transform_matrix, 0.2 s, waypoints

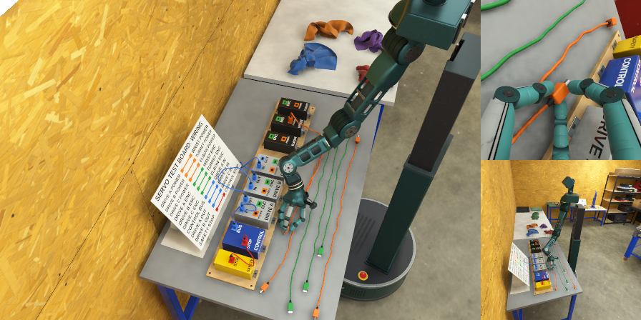R 225 454 21, -11 74 -67, 81 46 38, 23, tips 0 -19 152, 17 10 153, -18 10 152. Base. Camera -170 1250 1556, 37 -50 -78, -84 -55 -5
matrix: -0.582 0.806 -0.110 0.225 0.495 0.458 0.739 0.454 0.645 0.376 -0.665 0.021; gripper: 0.023; thumb: 0.000 -0.019 0.152; index: 0.017 0.010 0.153; middle: -0.018 0.010 0.152
base: 0.000 0.000 0.000

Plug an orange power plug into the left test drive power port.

matrix: -0.583 0.806 -0.108 0.226 0.496 0.457 0.738 0.454 0.644 0.376 -0.666 0.018; gripper: 0.001; thumb: 0.000 -0.010 0.147; index: 0.003 0.002 0.145; middle: -0.004 0.002 0.145
